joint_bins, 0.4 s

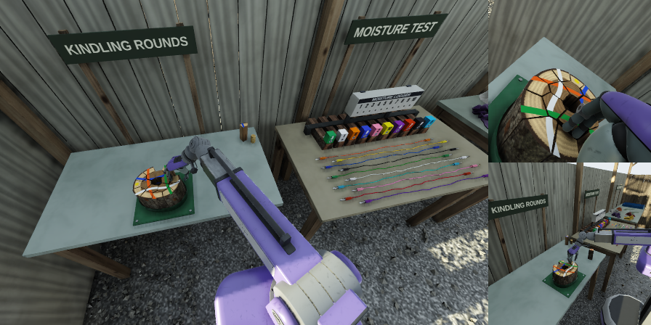R joints -21 83 113 41 -64 -70, 606 344 138, -1 11 -99, 19 98 10, 48, tips 15 17 122, 24 79 123, 6 81 123, -9 31 78, -18 32 70. Torso joints 699. Base. Head -12 50. Camera 31 156 874, 63 -14 -77, -21 -98 0

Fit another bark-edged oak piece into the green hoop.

124 128 131 127 130 131 131 128 128 128 128 128 128 128 127 129 128 128 128 128 128 128 128 128 128 128 128 128
